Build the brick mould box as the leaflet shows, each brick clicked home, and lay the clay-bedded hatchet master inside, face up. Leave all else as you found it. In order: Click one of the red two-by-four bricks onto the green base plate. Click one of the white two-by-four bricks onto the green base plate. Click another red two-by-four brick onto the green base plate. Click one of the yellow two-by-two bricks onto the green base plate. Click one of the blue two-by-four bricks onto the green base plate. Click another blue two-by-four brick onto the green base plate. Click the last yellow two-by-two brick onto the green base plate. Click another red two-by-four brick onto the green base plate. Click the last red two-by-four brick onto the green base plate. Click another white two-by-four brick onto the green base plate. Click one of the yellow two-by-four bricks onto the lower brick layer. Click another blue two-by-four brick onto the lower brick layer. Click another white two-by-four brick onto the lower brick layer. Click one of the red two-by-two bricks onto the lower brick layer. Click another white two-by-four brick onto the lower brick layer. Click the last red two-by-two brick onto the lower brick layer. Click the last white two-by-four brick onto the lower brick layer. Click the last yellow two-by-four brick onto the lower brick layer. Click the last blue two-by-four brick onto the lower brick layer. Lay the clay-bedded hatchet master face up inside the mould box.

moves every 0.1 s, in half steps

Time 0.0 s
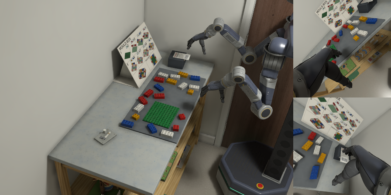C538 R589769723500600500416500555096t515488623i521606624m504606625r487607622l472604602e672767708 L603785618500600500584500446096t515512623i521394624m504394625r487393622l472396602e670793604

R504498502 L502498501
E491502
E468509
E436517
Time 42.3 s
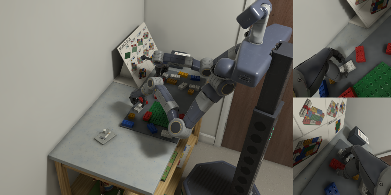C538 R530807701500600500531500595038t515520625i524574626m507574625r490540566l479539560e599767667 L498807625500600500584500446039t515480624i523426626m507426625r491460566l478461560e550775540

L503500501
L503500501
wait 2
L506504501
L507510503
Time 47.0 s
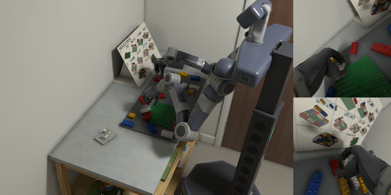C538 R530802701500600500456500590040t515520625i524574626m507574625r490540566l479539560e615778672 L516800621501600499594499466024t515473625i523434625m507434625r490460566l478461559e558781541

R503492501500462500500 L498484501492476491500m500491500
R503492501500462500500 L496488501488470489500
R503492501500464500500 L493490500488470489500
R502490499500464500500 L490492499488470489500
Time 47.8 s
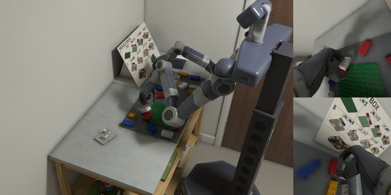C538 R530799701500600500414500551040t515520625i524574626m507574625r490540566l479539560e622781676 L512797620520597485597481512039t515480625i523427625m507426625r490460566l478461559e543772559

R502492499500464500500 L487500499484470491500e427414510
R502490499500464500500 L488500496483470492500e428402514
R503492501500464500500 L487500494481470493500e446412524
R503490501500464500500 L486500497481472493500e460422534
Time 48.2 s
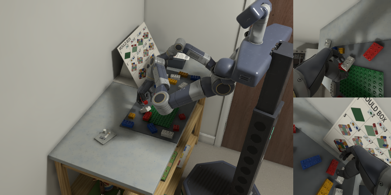C538 R530797701500600500403500526040t515520625i524574626m507574625r490540566l479539560e623780680 L509798619530593477591480537039t515480625i523427625m507426625r490460566l478461559e529754562

R503492501500466500500 L487500499481472493500e472430540
R503496498500474500500 L489500498481472496500e480440547
R503500501498482501500 L488502496481474496500e487446549
R502506499500490500500 L491504497481476496500e495456551
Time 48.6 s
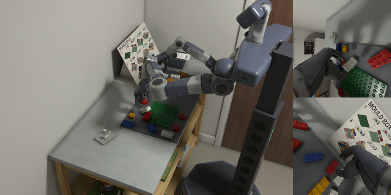C538 R530797702500600500400500508040t515520625i524574626m507574625r490540566l479539560e623778682 L507798619539587471580484558039t515480625i523427625m507426625r490460566l478461559e524740572

R502510499 L494506499482478498500e502468554
R503512498 L497506499486484497500e504478543
R503508498 L500502500492490498500
R502502499 L502500499
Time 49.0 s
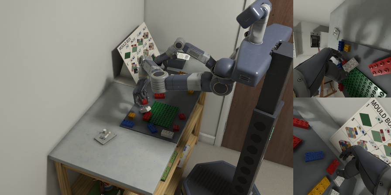C538 R530799701500600500400500507040t515520625i524574626m507574625r490540566l479539560e624779682 L506799619544584467573489568039t515480625i523427625m507426625r490460566l478461559e525734580

L503500498500498500500
hold
hold
hold
L503502498490494499500e505480533
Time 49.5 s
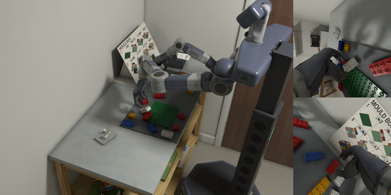C538 R530799701500600500400500507040t515520625i524574626m507574625r490540566l479539560e624779682 L506799619544584468572488568039t515480625i523427625m507426625r490460566l478461559e525735580

L504506495480488499500e512470557
L501504494477486498500e520474566
L501504494479486497500e526484564
L501504497
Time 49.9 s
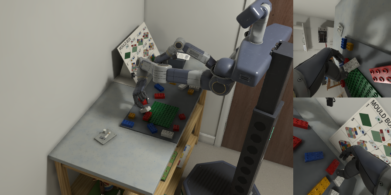C538 R530799701500600500400500507040t515520625i524574626m507574625r490540566l479539560e624779682 L506800617549577459565499576039t515480625i523427625m507426625r490460566l478461559e528729593

L502510499
L502518496500500500500
L502524496
R502500499 L502526499
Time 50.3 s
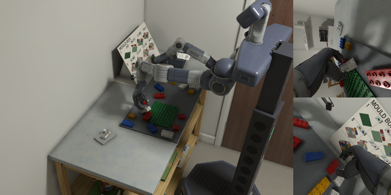C538 R530799701500600500400500507040t515520625i524574626m507574625r490540566l479539560e624779682 L506804617550576459564500577039t515480625i523427625m507426625r490460566l478461559e530732595

L502524499t500495500i500503500m500504500
L503518498t500494500i500504500m500505500
L503510498t500494500m500505500
Lt500495500i500504500m500505500
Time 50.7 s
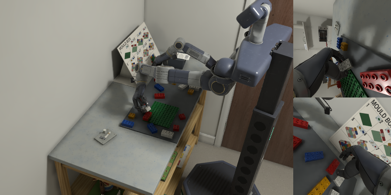C538 R530799701500600500400500507040t515520625i524574626m507574625r490540566l479539560e624779682 L506809617550576459564500577030t515476625i523430625m507431625r490460566l478461559e531735596

Lt500500499m500501500
Li500504501
Lt501492499i500501500m500504499
L503490498t502480495i499506498m499509497r500499498l501499498e500490507
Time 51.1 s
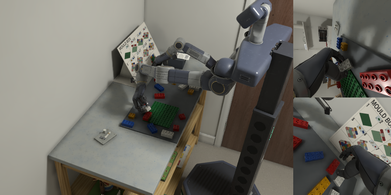C538 R530799701500600500400500507040t515520625i524574626m507574625r490540566l479539560e624779682 L506809617550576459564500577029t515476624i524432626m507432625r490460566l478461559e531735596

L503480498t503470491i499511496m499513495r500500497
L502470499t503469489i498514496m499515494l501500497
L502468499r500500497l501500497
L502478499503506501500t502471490r500500497
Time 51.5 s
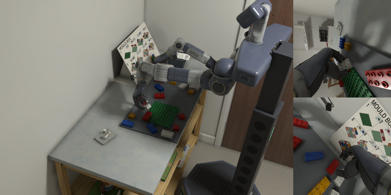C538 R530799701500600500400500507040t515520625i524574626m507574625r490540566l479539560e624779682 L506803617550577459564500577026t516473624i523432625m506432625r490460563l479461556e530730595

L503488498506514498500r500500497l500500498
L504490499511522495500r500500497l500500498
L507488500516528494500
L510488501518530498500r500499497l500499498
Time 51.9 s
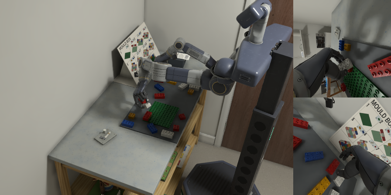C538 R530799701500600500400500507040t515520625i524574626m507574625r490540566l479539560e624779682 L507801618545579458575492565026t515473624i523432625m506432625r490460559l479460554e526725589

L512490499518532498500
L513492501519532497500e486470461
Ri500499500 L514492503521532498500r500499499l500499499
R502498499500506500500 L514494503520532501500
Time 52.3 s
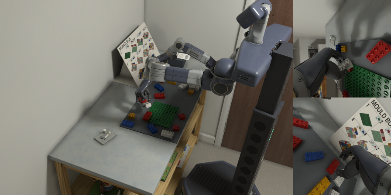C538 R530799701500600500400500507040t515520625i524574626m507574625r490540566l479539560e624779682 L509800618536584460589483543026t515473624i523432625m506432625r490459557l478459552e523719579

R502500499500514500500 L516494502520532501500
R502502499500524500500 L516496502521530503500t501472490r500499499
R502500499500528500500 L514496503519528504500
R502500499501518502500 L510498501513518501500
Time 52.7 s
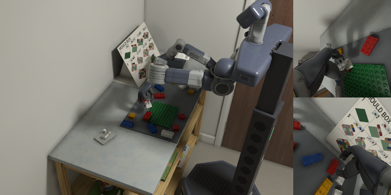C538 R530800701501600500403501523039t515519625i524574626m507574625r490540566l479539560e624780680 L511799619525591466596480518026t515473624i523432625m506432625r490458556l478459551e521715569

R502500499
R502500499500502500500
hold
hold
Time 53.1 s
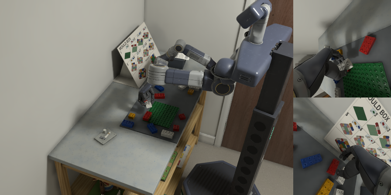C538 R530800701500600500404500526039t515519625i524574626m507574625r490540566l479539560e624780679 L511799619524591467597480515026t514473624i523432625m506432625r490458556l478459551e521715568

R502500499500514500500 L507498500509512503500e500488486
R502500499500530500500e499500496 L513498501519526507500
R503500498500536500500 L516498499522530507500
R503502498500538500500 L514498500522530507500
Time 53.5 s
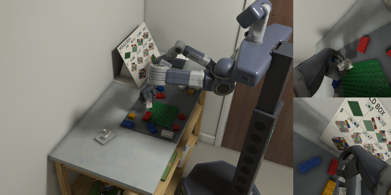C538 R530800701500600500412500547039t515519625i524574626m507574625r490540566l479539560e623781677 L513799620515596476598483494026t514473624i523432625m506432625r490458556l478459551e521712559

R502506499500536500500 L514502500523528509500
R500504500500536500500 L514504500525528509500
R502502499500536500500 L514506500524526511500
R502500499501536502500 L512506499521524510500
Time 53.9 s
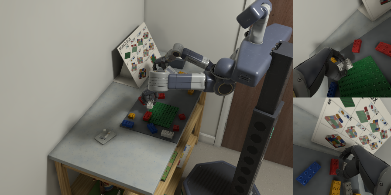C538 R530801701500600500426500567039t515519625i524574626m507574625r490540566l479539560e621781675 L515800621505599490596493474026t514473624i523432625m506432625r490458556l478459551e521713550

R502502499500536500500 L509506499519520507500
R502502499500536500500 L506506498514514507500
R502502499500536500500 L504510499508508504500
R503502501500536500500 L503512501
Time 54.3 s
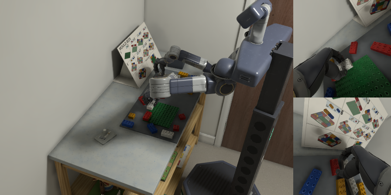C538 R530802701500600500447500585039t515519625i524574626m507574625r490540566l479539560e617779673 L516802621500600500593500462026t514473624i523432625m506432625r490458556l478459551e523715543

R503502501500536500500 L502508499
R503504501500536500500 L502504499
R502502499500538500500 Lm500516494r499499500
R502502499500538500500
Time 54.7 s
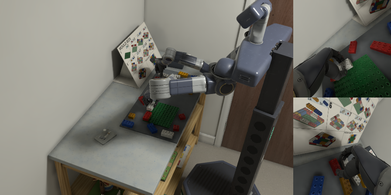C538 R530803701500600500474500596039t515519625i524574626m507574625r490540566l479539560e612777671 L516804621500600500593500462026t514473624i523432625m506432625r490458556l478459551e523717543

R502502499500536500500
R503502501500536500500
R503502501500536500500
R503502501500534500500
